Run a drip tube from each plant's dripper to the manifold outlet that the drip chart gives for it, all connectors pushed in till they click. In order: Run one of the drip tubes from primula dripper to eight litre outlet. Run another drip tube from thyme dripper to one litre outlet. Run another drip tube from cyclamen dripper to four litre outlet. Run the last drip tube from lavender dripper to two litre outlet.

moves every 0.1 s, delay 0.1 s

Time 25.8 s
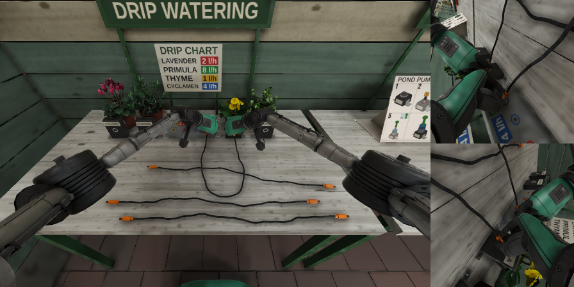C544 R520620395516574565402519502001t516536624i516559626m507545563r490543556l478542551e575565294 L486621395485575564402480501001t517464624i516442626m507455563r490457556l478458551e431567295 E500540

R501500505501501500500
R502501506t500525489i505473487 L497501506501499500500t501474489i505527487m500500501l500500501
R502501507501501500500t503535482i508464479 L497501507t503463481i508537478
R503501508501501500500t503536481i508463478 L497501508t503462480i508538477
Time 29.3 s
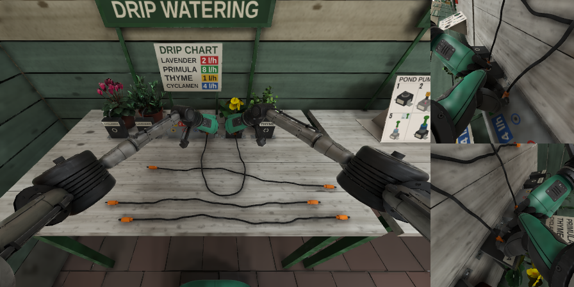C544 R520620395516578561402519501001t515536624i516558625m507545562r489543556l478542550e573564294 L486621395485575565402480500001t516464624i516441626m507455563r490457556l478458551e431568294 E500540

Rt504512496 Lt502486495i502514495
Rt504513496 Li502513495
R500499498t502507498i501494498 L501499498t501493498i501507498
R500500500t499500500i500499500 L500500500t501500500i500501500
R500500501t500499500i500501500 L500500500t500501500i500499500
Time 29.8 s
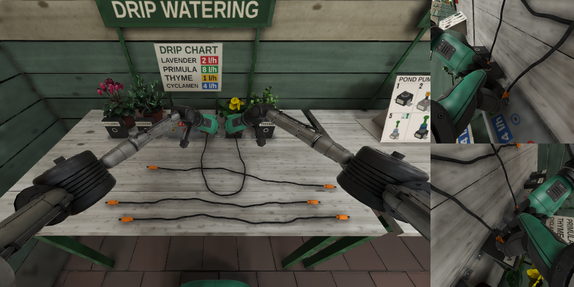C544 R520620395516578561402519501002t515535624i516559625m507545562r489543556l478542550e573564295 L486622395485575565402480500002t516465624i516441626m507455563r490457556l478458551e431568294 E500540

Rt500498500i500501500 L500500500t500501500i500499500
Rt501498500i500502500 Lt500502500i500498500
Rt501497500i500502500 Lt500502500i499498500
R501497497500503500500t500495500i499504500m500499504r500499504l500499503 L500497498501497500500t500506499i499495499m500501504r500500503l500501503
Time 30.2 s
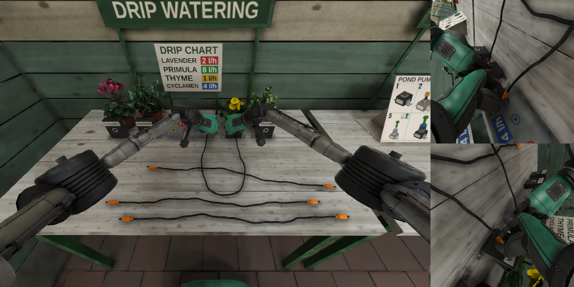C544 R520620396516578560402519501006t515532624i516561626m507545562r489543556l478542550e572564295 L486622396485575565402480500006t516467625i515438626m507455563r490457556l478458551e432567294 E500540

R501491493501507500500t500496500 L500492493501492500500t500504500r500501504
R505487485502512500500m500499508r500498507l501498506 L498488484502488500500m500501508r500503505l501502506
R511485476503516500500m499500505l501499503 L493487475502484499500i500499500r500502505l501501503
R519487467503518501500r500501504e543497481 L486488467503482499500r500500504l501502503
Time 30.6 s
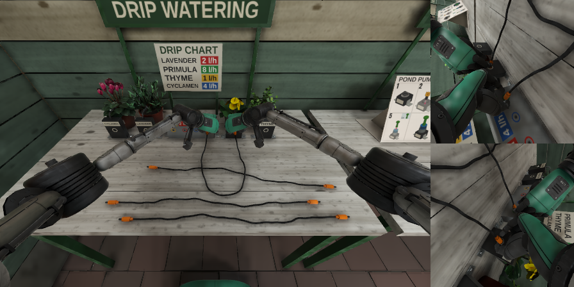C544 R523616390525577559403519515011t515528624i515565626m507544569r490541562l478540556e581564292 L485618390476573564403481485011t515472625i515434625m507457570r490460561l478460556e424569292 E500540

R526488460503519501500m500500502r500500502l500500502e545499475 L480488460503480499500m499499503r500499503l501501503
R533492456503519501500m500500502r500500502 L476491455502480499500m499500502r500500502
R535494455503519501500m500500502r500499502 L474494453502480498500m500500502r500500502
R537497455503519501500m500500502l501500502 L472497454502481499500m500500502l500500501e470509474
